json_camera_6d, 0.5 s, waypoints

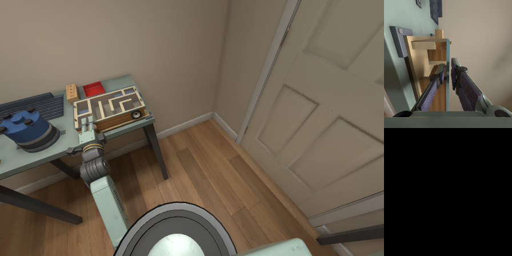R -441 -23 648, -48 -67 57, 0 -65 -76, 14. Base. Head -14 49. Camera 541, 0 -66 -75
{"arm": {"position": [-0.441, -0.023, 0.648], "rotation": [-0.878, 0.362, -0.315, 0.004, -0.651, -0.759], "gripper": 0.014}, "base": [0.000, 0.000, 0.000], "head": [-0.240, 0.850]}

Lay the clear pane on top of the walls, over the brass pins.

{"arm": {"position": [-0.409, 0.005, 0.593], "rotation": [-0.878, 0.362, -0.314, 0.003, -0.651, -0.759], "gripper": 0.040}, "base": [0.000, 0.000, 0.000], "head": [-0.239, 0.850]}
